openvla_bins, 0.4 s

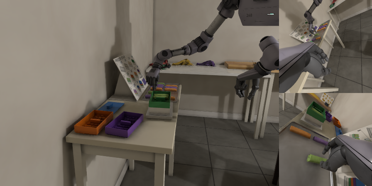R 103 -35 1539, -2 97 23, -50 19 -85, 12, tips 15 27 124, 22 66 126, 5 43 74, -11 40 66, -27 38 59. L 487 12 1011, -4 96 29, 50 27 -82, 21, tips 15 -29 124, 22 -65 126, 5 -65 125, -11 -40 66, -27 -38 59. Base. Camera 455, 0 -96 -29

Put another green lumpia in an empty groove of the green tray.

127 128 127 128 128 128 32 128 128 128 128 128 128 128 128 128 128 128 128 128 128 128 128 128 128 128 128 128 57 128 128 128 128 128 128 128 128 128 128 128 128 128 128 128 128 128 128
